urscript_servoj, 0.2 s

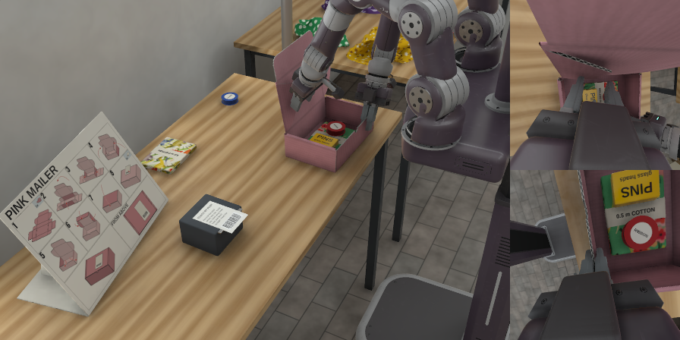R joints 8 8 83 79 68 26 -160, 323 -134 48, 3 41 -91, 100 -6 1, 7. L joints -21 17 50 86 104 10 -95, 481 -15 159, 39 -33 -86, -29 -93 22, 40. Torso joints 773. Base. Camera -195 1378 1076, 42 -68 -60, -87 -49 -5
servoj([0.1395, 0.1444, 1.4532, 1.3862, 1.1837, 0.4582, -2.7989]) # right
rq_move(236) # right
servoj([-0.3738, 0.2971, 0.8694, 1.5090, 1.8221, 0.1690, -1.6561]) # left
rq_move(145) # left
set_torso([0.773])
set_base([0.000, 0.000, 0.0000])

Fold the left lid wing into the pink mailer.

servoj([0.1397, 0.1546, 1.4513, 1.3801, 1.1755, 0.4619, -2.8030]) # right
rq_move(254) # right
servoj([-0.3718, 0.3002, 0.8676, 1.5058, 1.8204, 0.1701, -1.6566]) # left
set_base([0.000, 0.000, 0.0001])
